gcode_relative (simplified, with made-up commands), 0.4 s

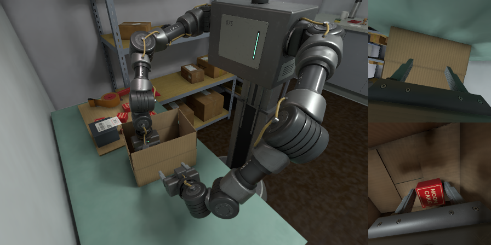R 565 -73 32, 0 0 -100, 98 -21 0, 71. L 555 105 98, -18 -89 -41, 98 -20 1, 80. Base. Camera 797 508 695, -47 -63 -62, -79 61 -2

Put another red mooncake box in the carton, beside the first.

T1 G91 G1 X0.2 Y-0.1 Z84.7
